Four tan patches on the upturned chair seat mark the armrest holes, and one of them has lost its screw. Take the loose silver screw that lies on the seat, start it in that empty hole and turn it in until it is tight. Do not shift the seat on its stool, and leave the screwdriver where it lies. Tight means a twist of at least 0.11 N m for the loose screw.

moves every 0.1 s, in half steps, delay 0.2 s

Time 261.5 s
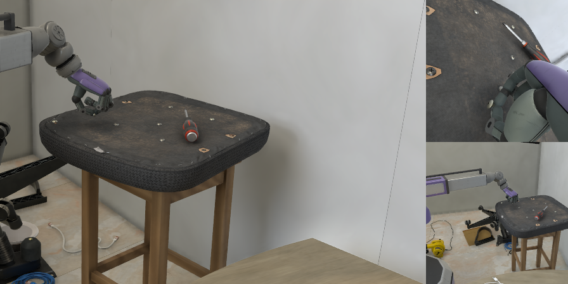C520 R443641654500600500597500523000t518540604i520553602m507532573r492529566l483531559e405590621

R572496438502476499500
R572498435502474499500
R572498435500474500500
R572498435500474500500
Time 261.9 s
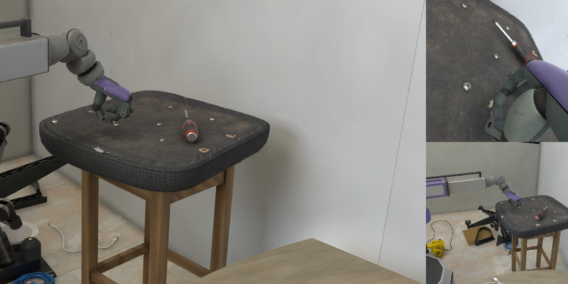C520 R457641642500600500592500539000t518540604i520553602m507532573r492529566l483531559e419590606

R573500437500476500500
R570500436502476499500
R570502436500474500500
R570506436499474498500
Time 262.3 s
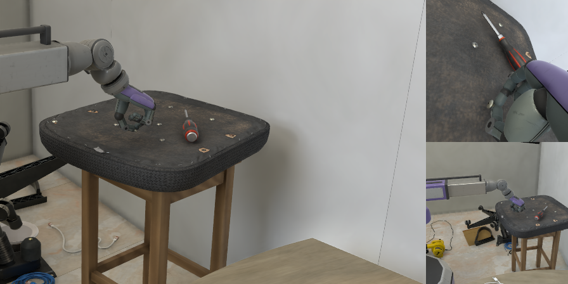C520 R473641628500600500583500556000t518540604i520553602m507532573r492529566l483531559e433590592

R562512445499478498500
R546520457502482499500
R527520475500488500500
R511518488
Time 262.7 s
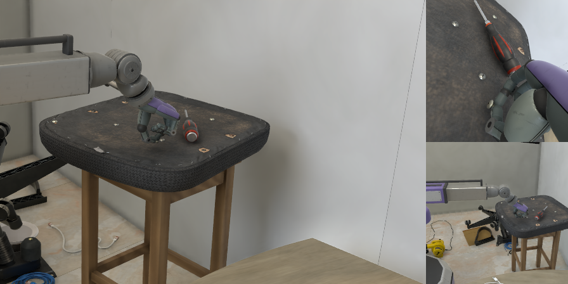C520 R484644618500600500574500568000t518540604i520553602m507532573r492529566l483531559e446592580

R502510496
R499504498
hold
Rt501505497i500498500r499500498
